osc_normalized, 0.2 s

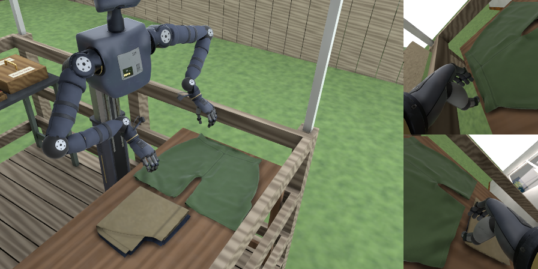R 334 -128 126, 10 1 -100, 99 12 10, 45, tips 15 16 124, 21 76 125, 4 76 125, -12 77 121, -28 78 109. L 309 299 120, 7 1 -100, -99 -8 -7, 42, tips 15 -18 124, 21 -75 125, 4 -75 126, -12 -76 122, -27 -78 109. Base. Camera 1308 -970 1224, -51 63 -59, 77 64 2

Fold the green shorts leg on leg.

[-0.179, -0.010, -0.133, -0.004, 0.010, -0.001, 0.32, -0.003, 0.040, -0.006, 0.000, -0.018, -0.003, 0.000, -0.009, -0.003, 0.000, 0.000, 0.000, 0.000, 0.000, 0.000, -0.070, 0.006, -0.140, -0.006, -0.007, 0.020, 0.12, 0.000, 0.000, 0.000, 0.000, 0.000, 0.000, 0.000, 0.000, 0.000, 0.000, 0.000, 0.000, 0.000, 0.000, 0.000, 0.000, 0.000, 0.000]
